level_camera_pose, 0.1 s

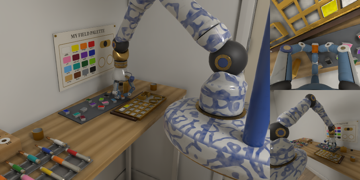R -61 454 1046, 0 100 0, -100 0 -7, 17, tips 0 -18 133, 15 10 133, -13 7 132. Base. Camera 474, 0 37 93, 100 -1 0
R485613511500600500400500493017t500500500i500500500m500500500 B500500500

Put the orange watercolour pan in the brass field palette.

R486611510500600500400500502003t500503499i497497498m501499499
